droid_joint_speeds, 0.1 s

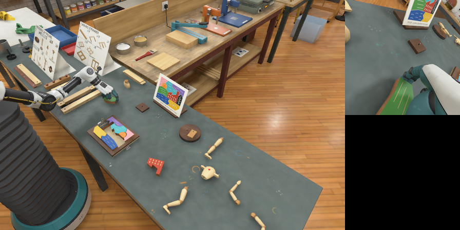R joints 35 1 55 -36 -85 84, 556 -347 903, 0 -1 -100, 13 -99 1, 84, tips 15 -2 125, 24 97 125, 6 97 125, -10 40 62, -21 39 56. Torso joints 453. Base. Camera -320 -1191 1887, 65 28 -71, 40 -92 0

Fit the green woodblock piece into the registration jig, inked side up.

[0.00, 0.01, 0.34, 0.02, -0.28, -0.21, 0.28, 0.000, 0.000, 0.000, 0.000, 0.000, 0.000, 0.000, 0.000, 0.000, 0.001, -0.001, -0.017, 0.000, 0.000, 0.000, 0.000, 0.000, 0.000, 0.00]
